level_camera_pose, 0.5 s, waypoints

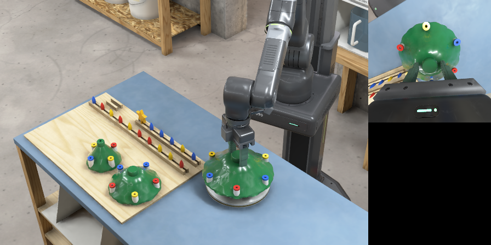R 101 1178 1305, 0 100 0, 40 0 -92, 56. Base. Camera 1298, -3 63 78, 100 4 0
R525794576500600500540500408056 B500500500

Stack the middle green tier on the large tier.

R523787576500600500542500409056
